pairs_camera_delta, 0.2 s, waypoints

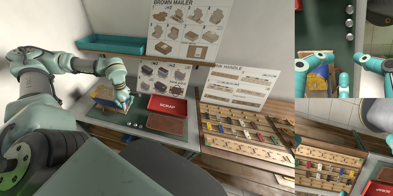R 455 195 217, 0 69 72, -86 -36 35, 142, tips 0 -82 147, 71 41 147, -71 41 147. L -126 50 561, 1 69 73, 23 70 -67, 36, tips 0 26 147, 22 -13 146, -23 -13 147. Base. Camera 1410, 0 -69 -72

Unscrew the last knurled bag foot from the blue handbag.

R: position x=+0 y=-1 z=+0 rotation rx=-0.2 ry=+0.0 rz=+0.0 | L: position x=-24 y=-104 z=+73 rotation rx=-0.1 ry=+9.4 rz=+10.4 index index_x=-1 index_y=+0 index_z=+0 middle middle_x=+1 middle_y=+0 middle_z=+0 | base forward=+0 left=+0 turn_left=+0.0
